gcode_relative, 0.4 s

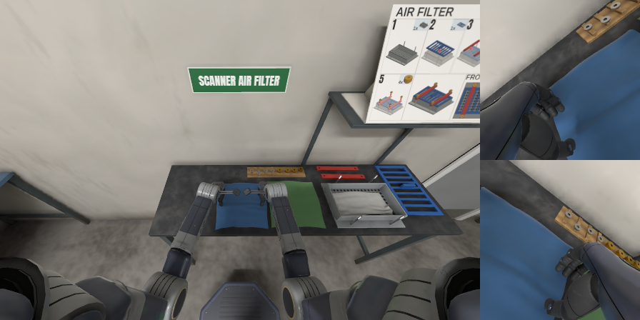R 518 -103 37, -10 5 -99, 99 0 -10, 45, tips 15 16 125, 21 77 126, 4 77 126, -12 77 122, -28 79 109. L 518 89 37, -9 -5 -99, -100 0 9, 46, tips 15 -16 124, 21 -77 126, 4 -77 125, -13 -77 122, -28 -79 109. Base. Head 0 49. Camera 111 0 789, 66 0 -75, 0 -100 0

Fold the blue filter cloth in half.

T1 G91 G1 X4.7 Y0.1 Z-11.7 A0.0 B-0.5 C0.0 S44.9
T2 G91 G1 X3.7 Y-0.2 Z-12.2 A0.0 B0.0 C0.0 S45.0
